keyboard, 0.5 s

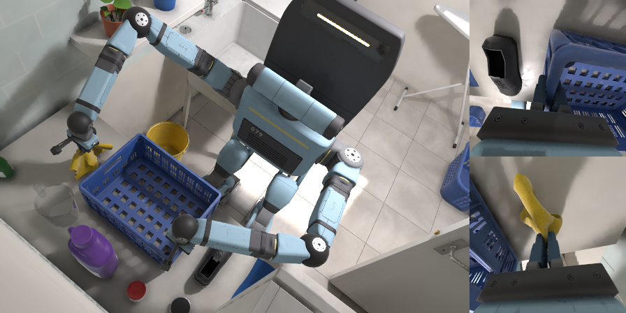R -340 1126 650, -10 99 6, -84 -12 53, 6. L 44 1101 301, 0 100 0, -82 0 58, 10. Camera 2107, 17 84 51, 98 -20 0

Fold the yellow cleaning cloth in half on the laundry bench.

R> a17 r57 w10 k1 e2 l1 x1 L> x10
